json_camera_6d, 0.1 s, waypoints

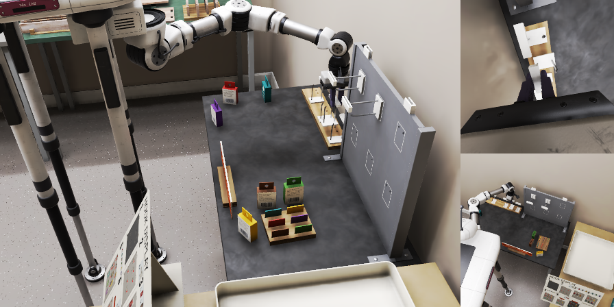R 375 -180 1668, 7 78 62, -99 14 -6, 15. Base. Camera 1769, -5 -78 -62
{"arm": {"position": [0.375, -0.180, 1.668], "rotation": [0.128, 0.606, -0.785, -0.989, 0.136, -0.056], "gripper": 0.015}, "base": [0.000, 0.000, 0.000]}

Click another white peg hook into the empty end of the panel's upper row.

{"arm": {"position": [0.354, -0.183, 1.653], "rotation": [0.116, 0.619, -0.776, -0.992, 0.116, -0.056], "gripper": 0.000}, "base": [0.001, 0.000, 0.000]}
